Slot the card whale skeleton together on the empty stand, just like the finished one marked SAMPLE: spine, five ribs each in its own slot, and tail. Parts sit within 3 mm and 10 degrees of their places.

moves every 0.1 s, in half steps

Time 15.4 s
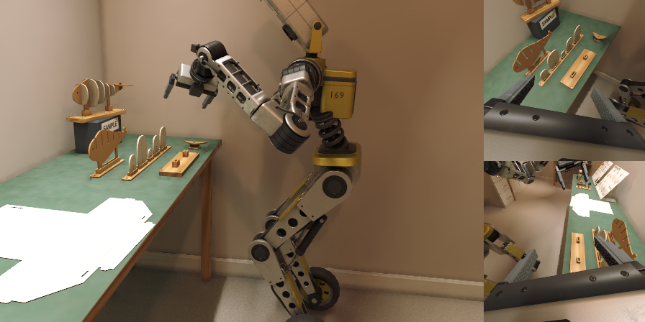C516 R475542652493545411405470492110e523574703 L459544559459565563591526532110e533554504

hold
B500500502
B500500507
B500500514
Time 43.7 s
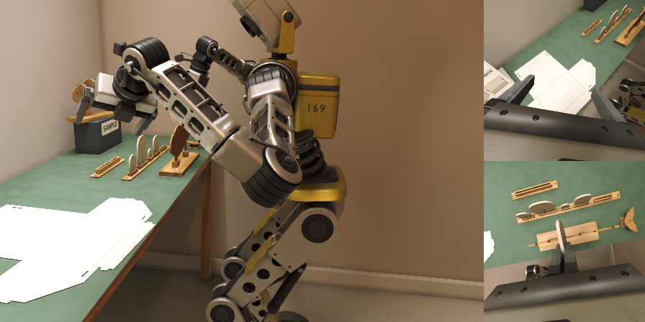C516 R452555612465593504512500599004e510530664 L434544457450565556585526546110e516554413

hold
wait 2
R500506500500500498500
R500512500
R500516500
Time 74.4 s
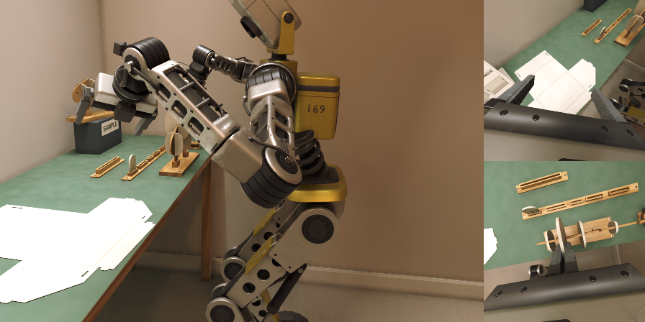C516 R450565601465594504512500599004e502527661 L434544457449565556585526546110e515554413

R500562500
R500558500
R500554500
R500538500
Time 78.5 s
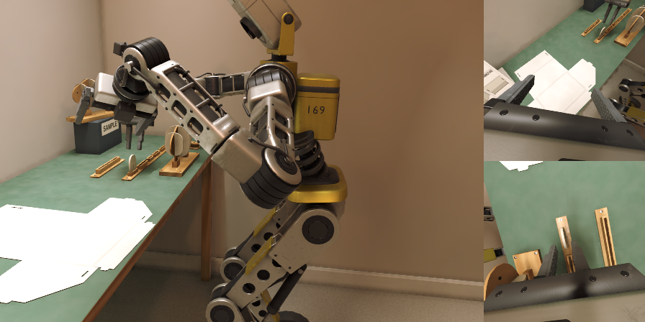C516 R413589581496594467401500512027e475541640 L434544457450565556585526546110e515554413

hold
hold
hold
R500516500
R500532500498500500492
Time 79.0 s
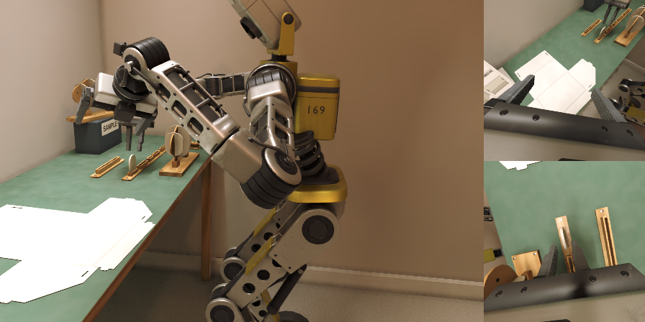C516 R413591581496594467401500512027e475542640 L434544457449565556585526546110e515554413

R500542500
R500540502500500500497
R500532500
R500524500
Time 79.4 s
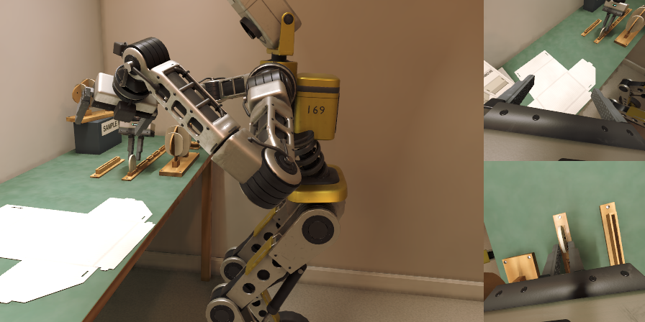C516 R413599581496594467401500512016e475545639 L434544457449565556585526546110e515554413

R500514500
R500504500
hold
R500498500500500500484
hold
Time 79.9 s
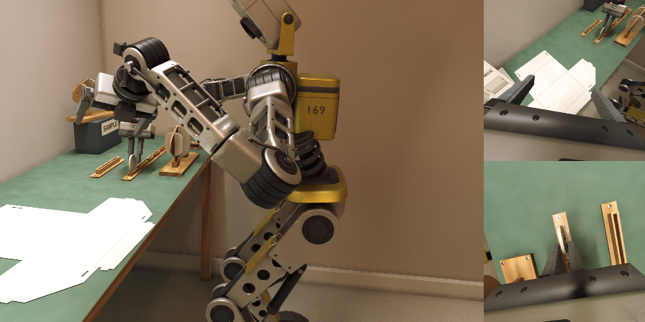C516 R413600581496594467401500512010e476546639 L434544457449565556585526546110e515554413

R500500500
hold
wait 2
R500478500
R500456500500502500500e497474505
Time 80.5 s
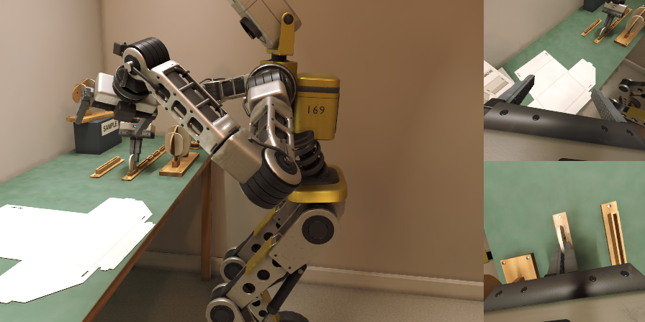C516 R413599581496594467401500512004e476545639 L433544457450565556585526546110e515554413

R498438500500512500500
R498432500500524498500
R498424500500534498500
R498420500500538500500
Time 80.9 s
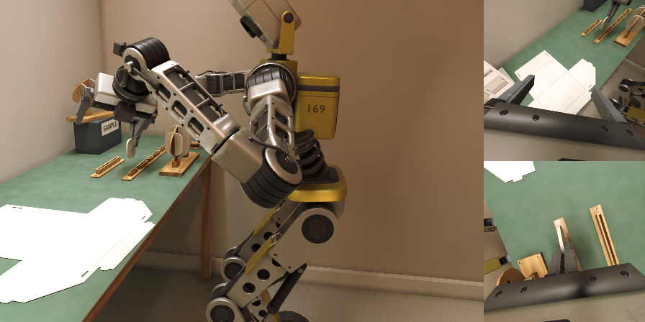C516 R412584581491594467404500528004e476538641 L433544457449565556585526546110e515554413

R498422500500538500500
R499424504500538500500
R504432509500538500500
R512442515500538500500
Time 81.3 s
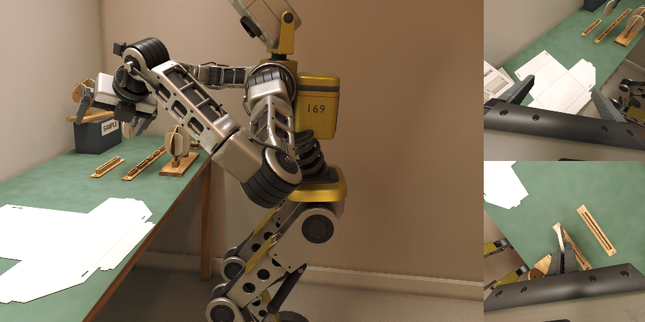C516 R413568582482594472416500554004e476531644 L434544457450565556585526546110e515554413

R520452524500538498500
R528462530500538498500
R537476538500538500500
R545486546500538500500
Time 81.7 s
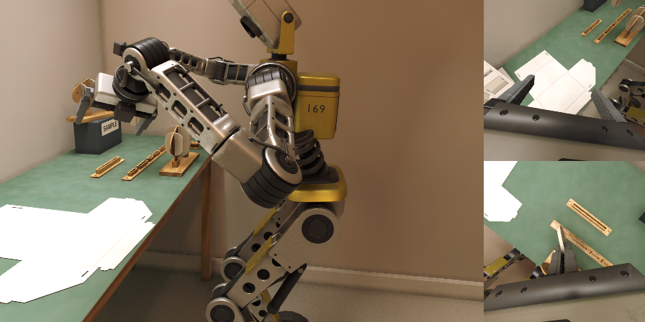C516 R418560589474594478435500576004e482527649 L434544457450565556585526546110e515554413

R550494551500538498500
R555498554500538498500
R556500556502540500500
R558500557502540500500
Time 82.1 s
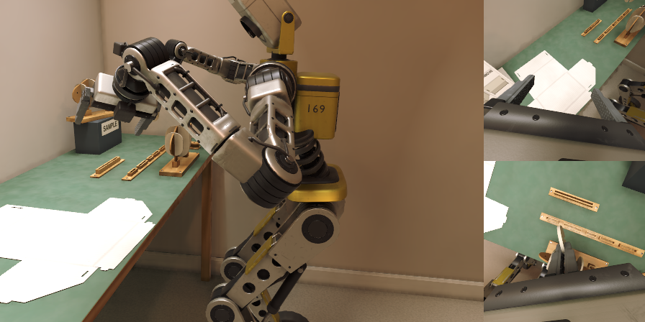C516 R430559600469594486459500591004e495527658 L434544457450565556585526546110e515554413

R557502556500538498500
R557502556500538498500
R556500556500538498500
R558502557500538500500
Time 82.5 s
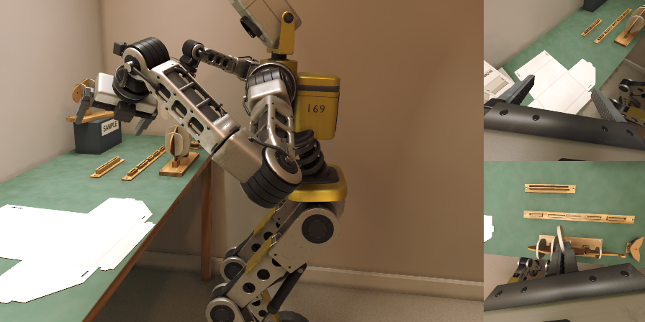C516 R442559612467594495487500599004e510526664 L434544457450565556585526546110e515554413

R557512556500536500500
R550524549501532498500
R533534533501522498500
R517538516500512500500
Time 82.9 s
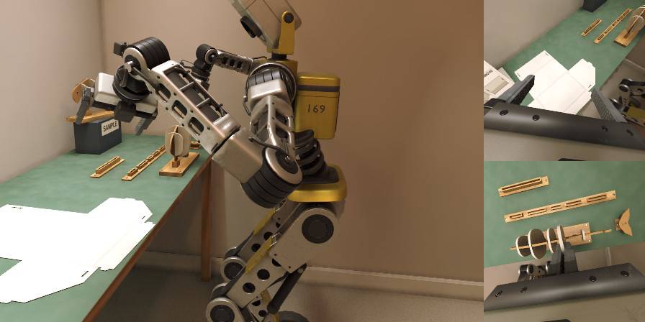C516 R452563623467594503510500599004e524526667 L434544457450565556585526546110e515554413

R505526505500504500500
hold
hold
hold
hold
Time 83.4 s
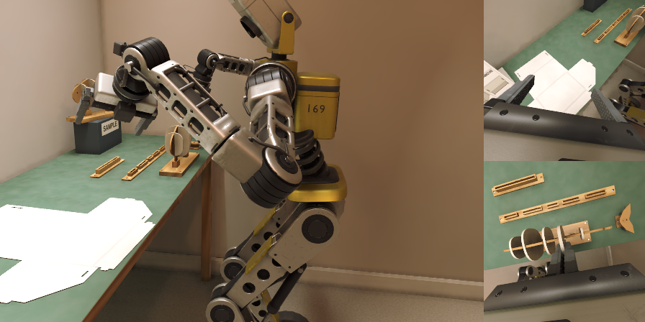C516 R453567623467594504512500599004e525526667 L434544457449565556585526546110e515554413

R498504500
R498510500
R500516500
R500522500
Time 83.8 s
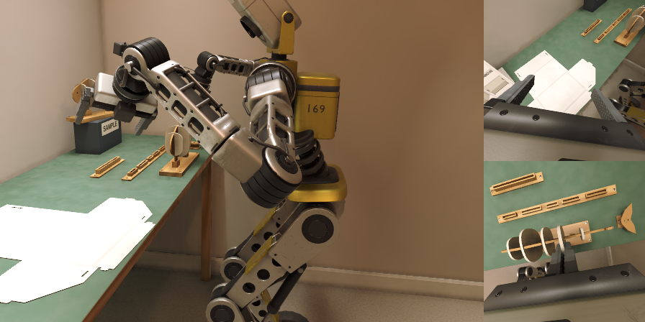C516 R453569623467594504512500599004e526526667 L434544457450565556585526546110e515554413

R500536498500498502500
R500550500
R500556500500500500500
R500556500
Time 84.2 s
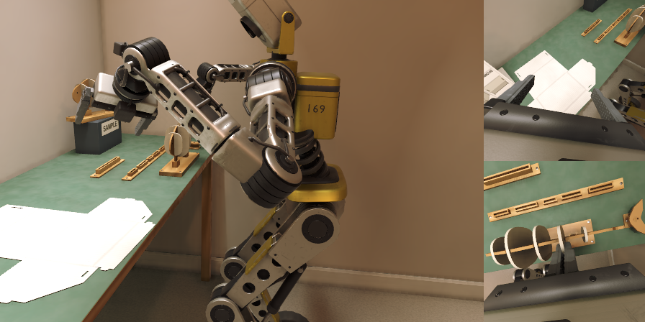C516 R453580623467594504511500599004e527528667 L434544457449565556585526546110e515554413

R500542500
R500526500
R500512500
hold
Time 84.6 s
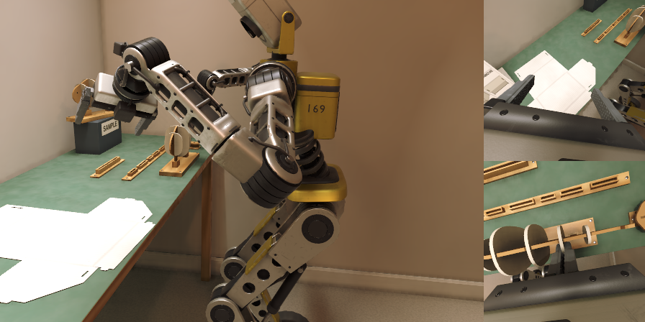C516 R453584623467594504511500599004e526529667 L434544457449565556585526546110e515554413

hold
R500502500500500500516
hold
hold
hold
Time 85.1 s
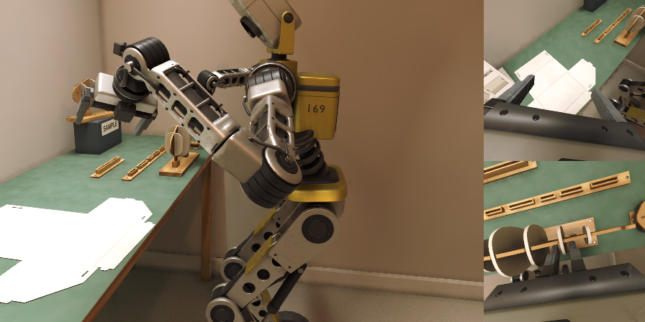C516 R453585623467594504511500599020e526529667 L434544457450565556585526546110e515554413

R500494500
R502466500
R502436500
R502418501
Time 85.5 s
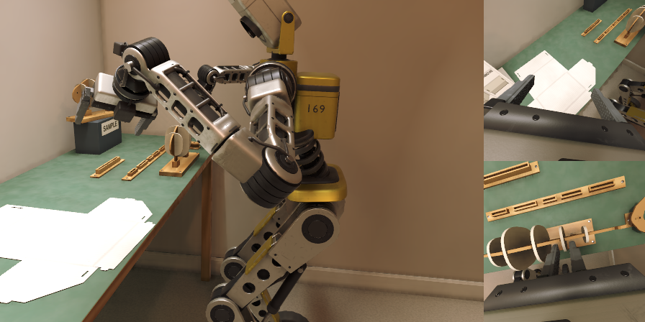C516 R453578623466594504511500599020e527528667 L434544457449565556585526546110e515554413

R504416509500500498508
R502434541500500494500
R500458574499500488514
R497482596498500484500
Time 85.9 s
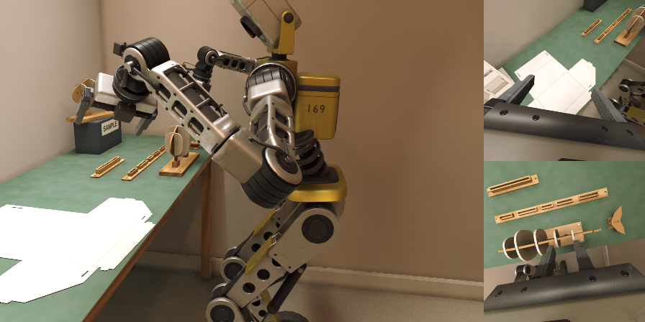C516 R453564631471596504511500599036e529526667 L434544457449565556585526546110e515554413

R498496606498500484508
R497502610498500484500
R497502610498500484509
R498504608500500484500
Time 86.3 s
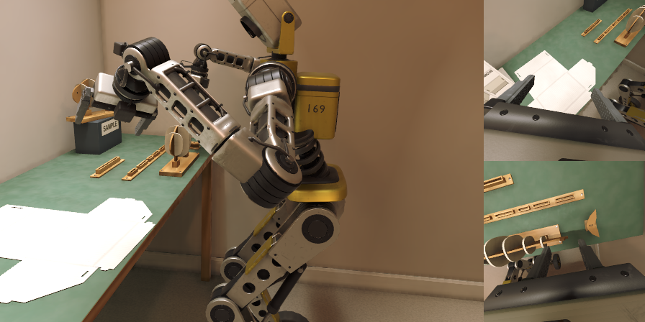C516 R453563654483598501511501599053e531525667 L434544457449565556585526546110e515554413

R498510606500500484505
R499536593500502485500
R498568573500502485500
R498592542501500489500e485506500 Le500502500
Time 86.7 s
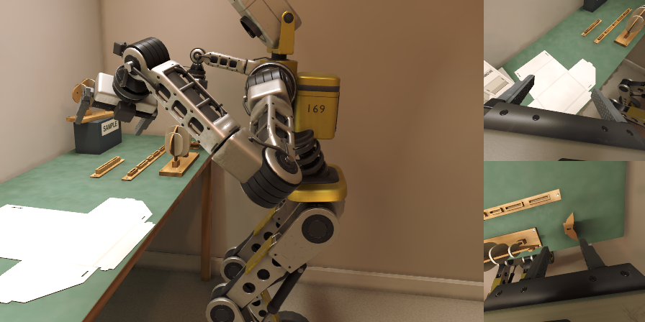C516 R453570674494600500512501599058e527527667 L434544457449565556585526546110e515554413

R500604515502500491500
R500602502501500496500
R502596500501500496500
R502570500
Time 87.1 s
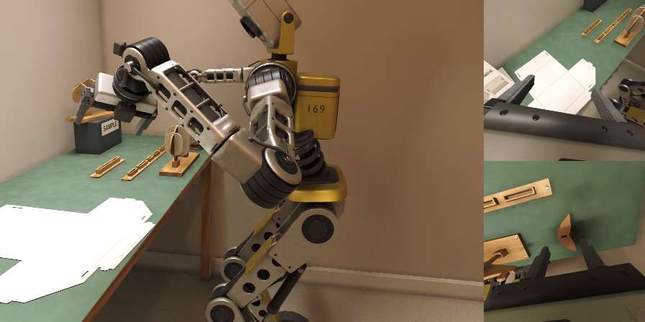C516 R453592676499600500512500599058e524529667 L434544457450565556585526546110e515554413

R500542498500500498500
R500518498
R500506500
hold
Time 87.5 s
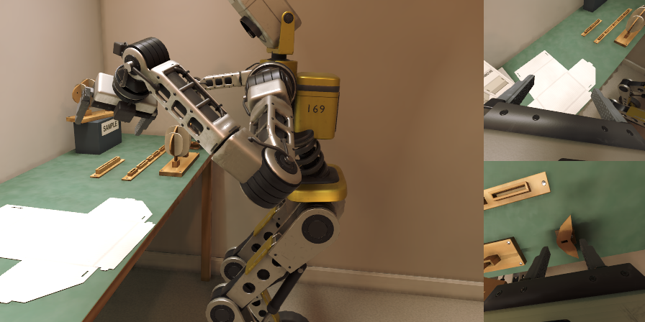C516 R453598676500600500511500599058e523530667 L434544457450565556585526546110e515554413

hold
hold
R500518500500500500496
R502534500500502500488
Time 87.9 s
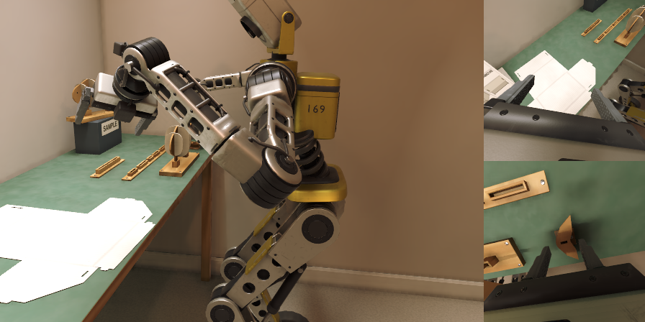C516 R453600676500600500512500599046e523531667 L434544457449565556585526546110e515554413

R502538500
R500528500
R500516500
hold
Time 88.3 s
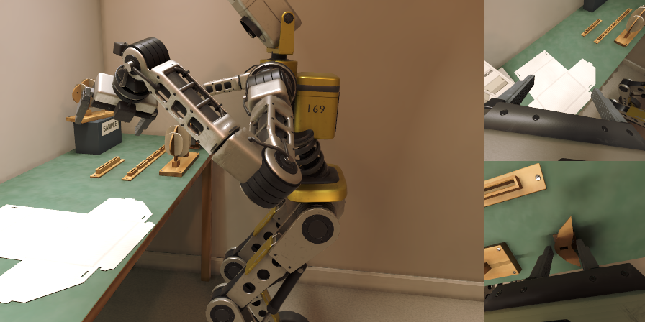C516 R453605676500600500512500599046e522532666 L434544457450565556585526546110e515554413

hold
R500498500500500500460
R500498500500500500460
R500500500500500500463
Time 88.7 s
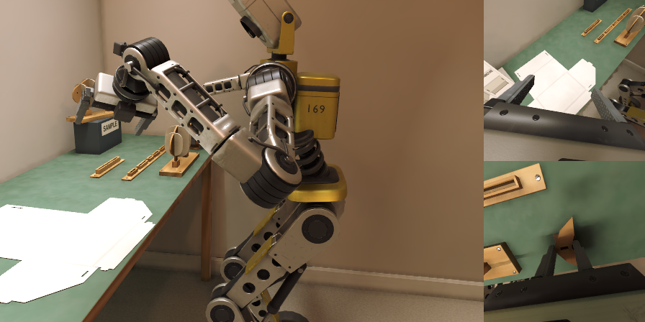C516 R453605676500600500512500599033e522532666 L434544457449565556585526546110e515554413

hold
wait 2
R500478500
R500452498
R498428500502500508500
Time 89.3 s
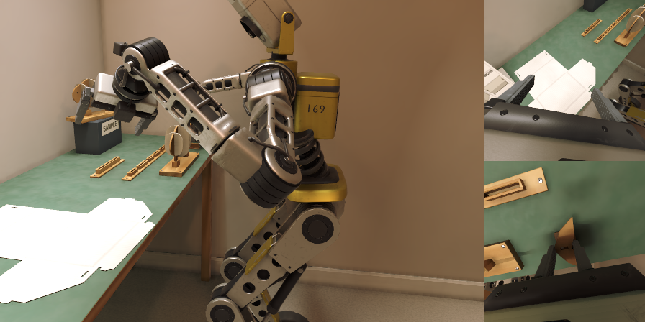C516 R453600676500600500512500599033e523531667 L434544457450565556585526546110e515554413

R496414501502500516500
R495400495502498524500
R494398485503498528500
R498424451504500530500
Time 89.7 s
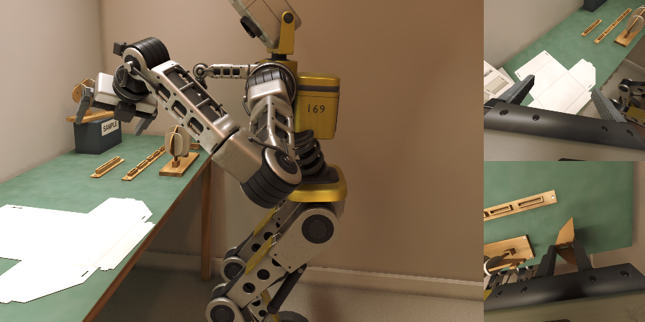C516 R452580675484599502512499599033e533526667 L434544457450565556585526546110e515554413

R502456417504500530500
R503482400504500530500
R504498404503500526500
R504512427500500516500
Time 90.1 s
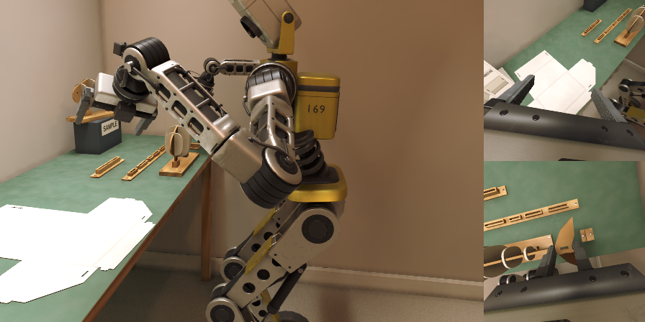C516 R453574656463593506512499599033e544523666 L434544457450565556585526546110e515554413

R503520454499500511500
R501516479e504506501
hold
R500500500500498500500
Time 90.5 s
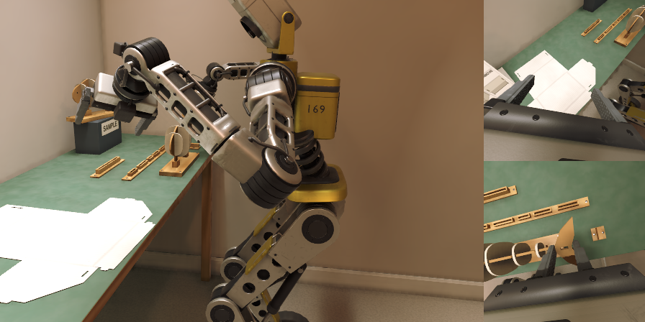C516 R453577650458591505512500599033e545523666 L434544457450565556585526546110e515554413

hold
hold
hold
R498502500
R498506500500498500500
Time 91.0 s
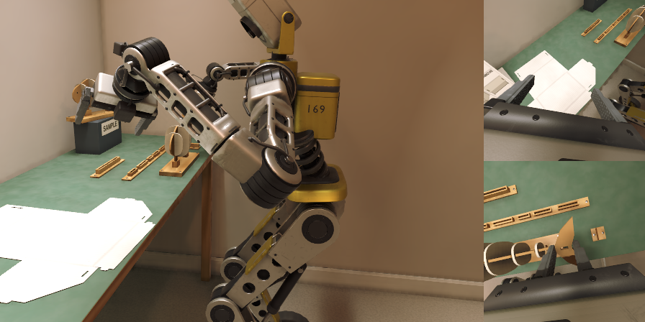C516 R453577650458591505511500599033e545523666 L434544457449565556585526546110e515554413

R500508500
R500506500502498500500
R498504500
R496502499
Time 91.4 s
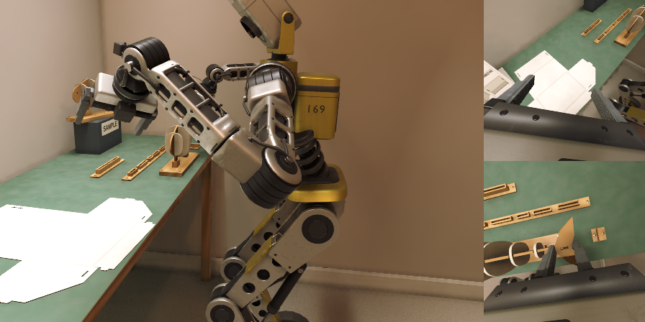C516 R453578650459591505510499599033e545523666 L434544457449565556585526546110e515554413

hold
R498498500
R498500500499500496500
R498500500498500492500
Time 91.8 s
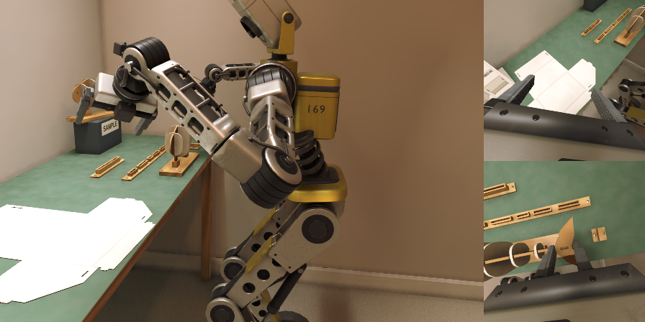C516 R452578650460592505510499599033e544524666 L434544457449565556585526546110e515554413

R498500500499500490500
R500500500499500490500
R500502500499500490500
R500500500498500492500
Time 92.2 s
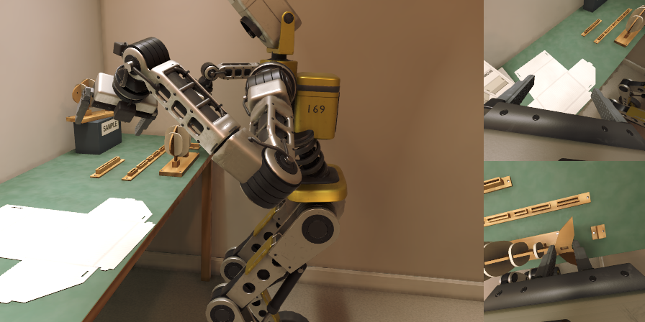C516 R452579650467594504510499600033e540525666 L434544457449565556585526546110e515554413

R500500500498500490500
R500500500499500490500
R500502498499500490500
R500502500500500492500
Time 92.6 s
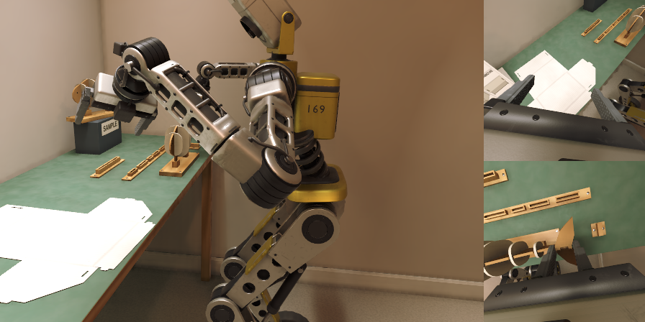C516 R452579650474597503510499599033e536525667 L434544457449565556585526546110e515554413

R500502502499500490500
R500502500499500488500
R498500500497500488500
R500500500498500490500
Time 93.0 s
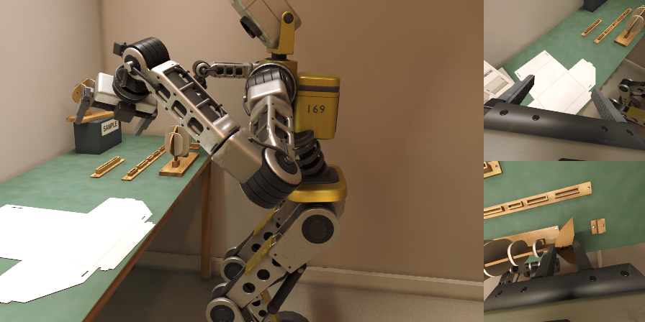C516 R452579650482598502510500600033e532526667 L434544457449565556585526546110e515554413

R500502500499500488500
R500502500499500488500
R500502500499500488500
R500500500499500490500
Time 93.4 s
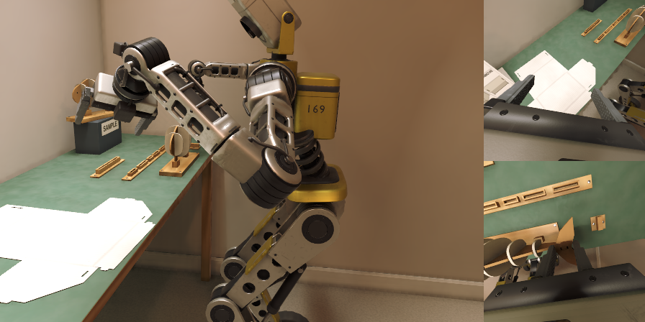C516 R452579650491600501510500600033e528527667 L434544457449565556585526546110e515554413

R500502500499500490500
R500502500499500488500
R500502500499500488500
R500502500499500490500
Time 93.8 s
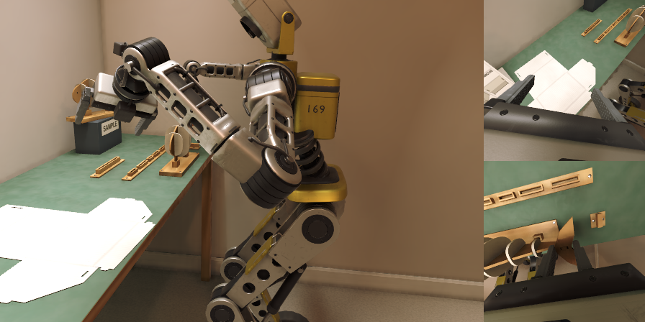C516 R452580650499600501510500600033e523528667 L434544457450565556585526546110e515554413

hold
hold
hold
R500504500
R500508500
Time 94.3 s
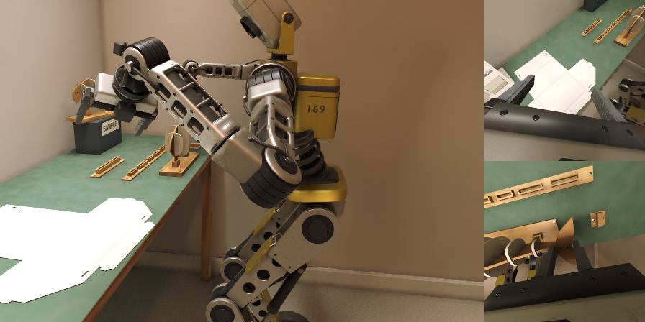C516 R452580650500600501510499600033e522528667 L434544457449565556585526546110e515554413

R500510500
R500508500
hold
hold
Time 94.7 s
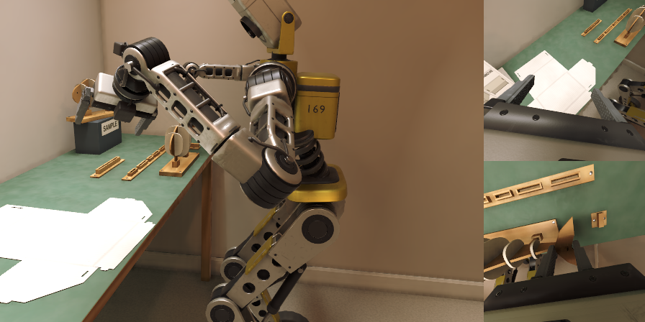C516 R452581650500600500510500600033e522529667 L434544457449565556585526546110e515554413

R500502500500500500510
R500502500500500500509
hold
hold
R501490498
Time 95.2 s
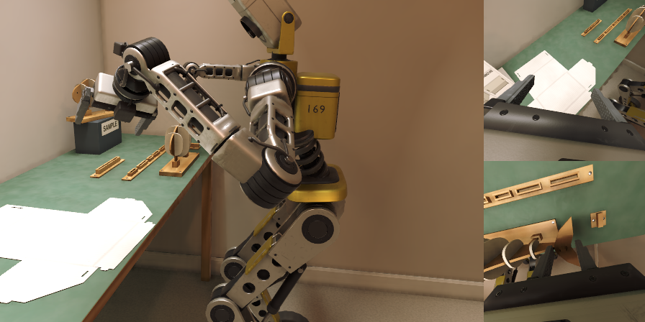C516 R452581650500600500510500599041e522529667 L434544457449565556585526546110e515554413

R501464498
R499438504499500504507
R498428515501502512500
R498436525503502520508
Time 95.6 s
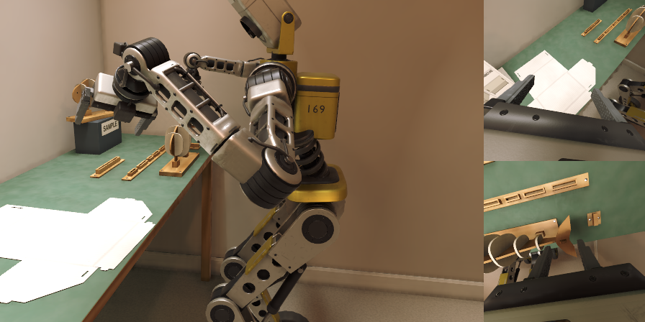C516 R452570651496600500510500599049e524527667 L434544457450565556585526546110e515554413

R497454530502502524500
R497470528502502522503
R497482521502502516500
R499490513502500508500
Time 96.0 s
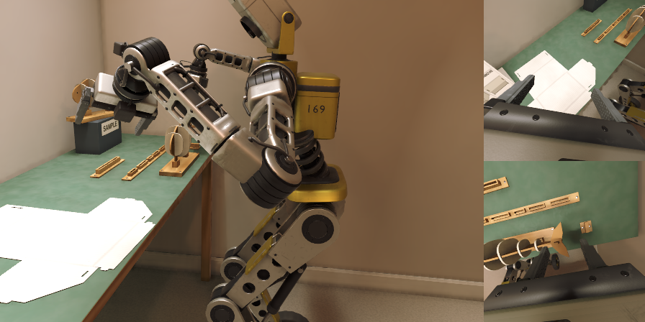C516 R452563657481598502512500599060e531525667 L434544457449565556585526546110e515554413

R499496504501500504500
hold
R500500500
hold
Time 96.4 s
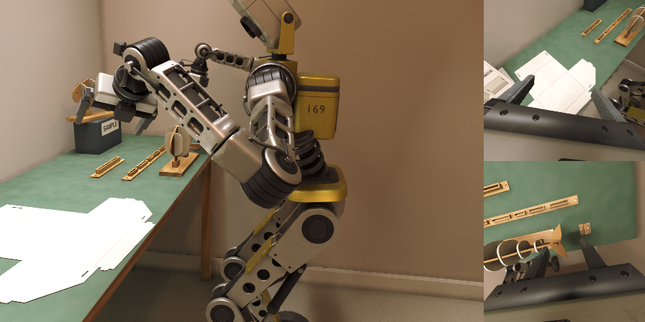C516 R451562657479598503512500599060e532525667 L434544457449565556585526546110e515554413

hold
hold
hold
hold
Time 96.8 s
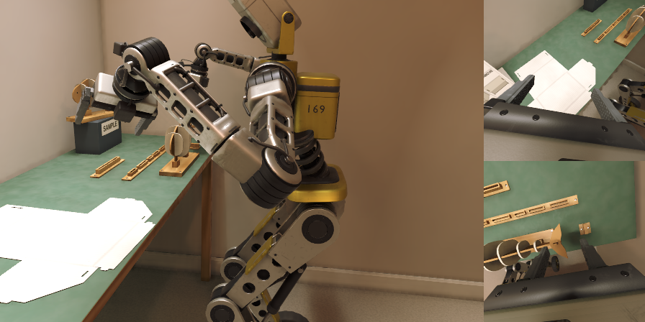C516 R451562657479598503512500599060e532525667 L434544457449565556585526546110e515554413

hold
hold
hold
hold
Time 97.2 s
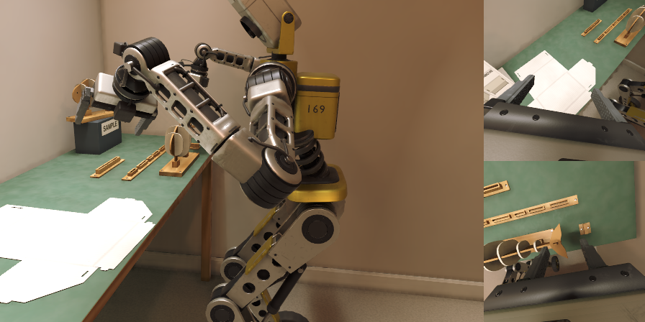C516 R451562657479598503512500599060e532525667 L434544457449565556585526546110e515554413

done
